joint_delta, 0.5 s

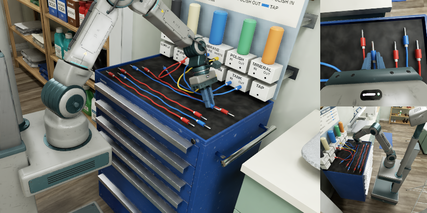R joints -14 29 -29 104 -22 41 86, 564 -186 31, 8 -50 -87, -99 -15 0, 14. Torso joints 508. Base. Camera -207 -839 588, 54 67 -51, 81 -58 8

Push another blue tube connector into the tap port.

R563435555523486432300486 B500500500
